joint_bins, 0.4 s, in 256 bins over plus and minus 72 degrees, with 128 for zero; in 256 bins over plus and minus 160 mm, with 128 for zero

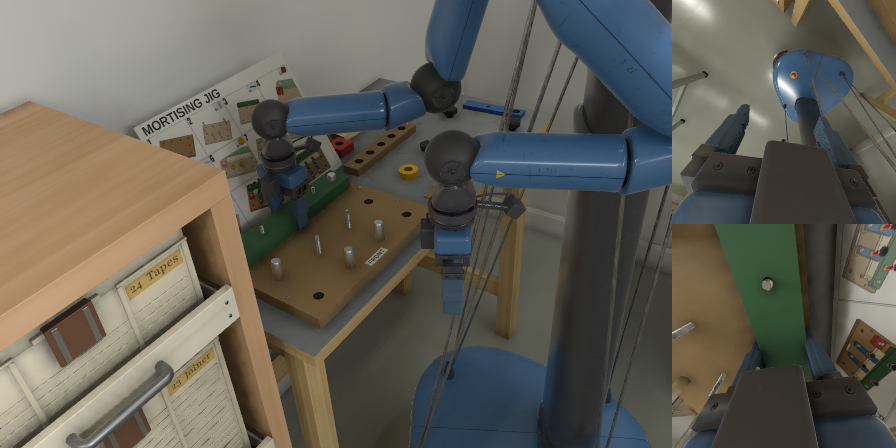R joints -20 10 86 0 -96 -41, 473 -76 842, 0 0 -100, 87 -49 0, 56. L joints 0 -51 145 0 -94 0, 139 216 925, 0 0 -100, 0 -100 0, 94. Torso joints 756. Base. Camera 137 976 1596, 18 -79 -58, -98 -15 -11

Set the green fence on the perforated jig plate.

128 128 127 128 129 128 192 128 128 128 128 128 128 255 128 128 128 128
